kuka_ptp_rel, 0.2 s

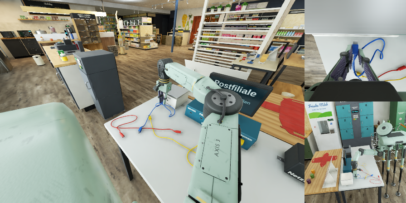R joints -11 110 -95 64 -70 94 -105, 679 438 58, 0 0 -100, 0 -100 0, 15. Torso joints 579. Base. Camera 217 63 476, 57 59 -58, 72 -69 0

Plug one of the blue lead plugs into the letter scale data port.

PTP_REL {A1 -0.09, A2 0.13, A3 -0.21, A4 0.06, A5 -0.50, A6 -0.34, A7 0.05}
GRIP(8.0)
